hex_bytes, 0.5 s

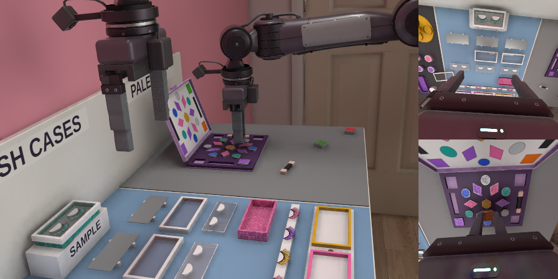R 45 347 959, 0 100 -1, 23 1 97, 23. L -100 183 566, 0 100 0, 29 0 96, 110. Base. Camera 391, -2 35 94, 100 7 0

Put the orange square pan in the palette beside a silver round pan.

697B618688037FA88CD7D802805800800800800000800800800
